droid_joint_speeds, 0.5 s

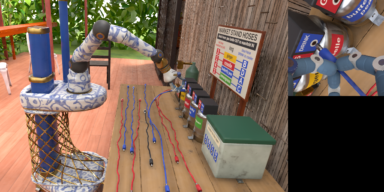R joints 55 44 58 97 116 -27 32, 680 -126 189, 63 0 -78, -78 -1 -63, 3, tips 0 -8 128, 10 3 133, -10 2 133. Torso joints 500. Base. Camera 383 -1339 606, 7 93 -36, 100 -4 7

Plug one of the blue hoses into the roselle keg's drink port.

[-0.12, 0.05, -0.07, -0.06, -0.05, 0.01, 0.07, 1.00, 0.000, 0.000, 0.000, 0.000, 0.000, 0.000, 0.000, 0.000, 0.000, 0.000, 0.000, 0.000, 0.000]
